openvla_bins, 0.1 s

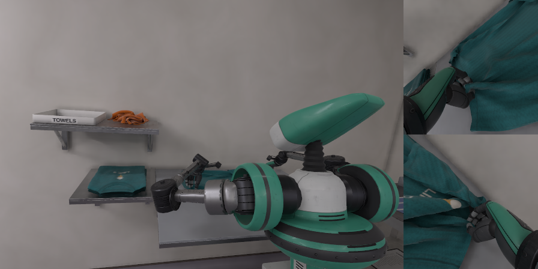R 442 289 1476, -10 97 21, -35 -23 91, 1, tips 17 47 118, 21 61 123, 4 64 123, -13 65 122, -28 67 110. L -35 297 1215, -9 97 21, 26 23 -94, 3, tips 17 -46 118, 21 -63 123, 4 -66 123, -12 -67 122, -28 -69 109. Base. Camera 1354, 9 -98 -19

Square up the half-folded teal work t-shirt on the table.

128 128 128 128 128 128 20 128 126 129 128 129 129 128 128 128 128 127 128 128 127 128 128 128 128 128 128 128 26 128 130 129 128 127 128 128 128 129 128 129 128 128 129 128 128 128 128
